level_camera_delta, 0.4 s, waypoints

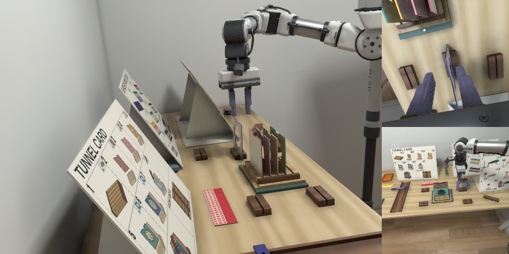R 120 280 1047, 0 100 -1, -99 0 -13, 32. Base. Camera 1235, -3 29 96, 100 9 0

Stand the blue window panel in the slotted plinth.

R492544517501500500500
